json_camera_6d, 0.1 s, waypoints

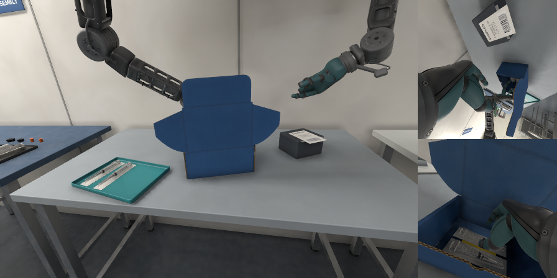R 27 31 695, 38 89 24, 8 23 -97, 27, tips 15 18 125, 15 75 126, 7 44 67, -10 42 59. L 290 -156 618, -95 29 -10, 0 -33 -94, 29, tips 15 -16 124, 15 -77 125, 6 -43 74, -10 -40 66. Base. Camera 366, -6 -93 -37
{"right": {"position": [0.027, 0.031, 0.695], "rotation": [0.920, -0.392, -0.014, 0.082, 0.226, -0.971], "gripper": 0.027, "thumb": [0.015, 0.018, 0.125], "index": [0.015, 0.075, 0.126], "middle": [0.007, 0.044, 0.067], "ring": [-0.010, 0.042, 0.059]}, "left": {"position": [0.290, -0.156, 0.618], "rotation": [0.306, 0.898, -0.315, -0.001, -0.331, -0.944], "gripper": 0.029, "thumb": [0.015, -0.016, 0.124], "index": [0.015, -0.077, 0.125], "middle": [0.006, -0.043, 0.074], "ring": [-0.010, -0.040, 0.066]}, "base": [0.000, 0.000, 0.000]}

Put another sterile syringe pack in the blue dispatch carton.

{"right": {"position": [0.012, -0.013, 0.687], "rotation": [0.918, -0.397, -0.007, 0.090, 0.226, -0.970], "gripper": 0.027, "thumb": [0.015, 0.018, 0.125], "index": [0.015, 0.076, 0.125], "middle": [0.006, 0.044, 0.073], "ring": [-0.010, 0.041, 0.064]}, "left": {"position": [0.289, -0.156, 0.618], "rotation": [0.304, 0.898, -0.318, -0.003, -0.333, -0.943], "gripper": 0.029, "thumb": [0.015, -0.016, 0.124], "index": [0.015, -0.077, 0.125], "middle": [0.006, -0.043, 0.075], "ring": [-0.010, -0.040, 0.065]}, "base": [0.000, 0.000, 0.001]}
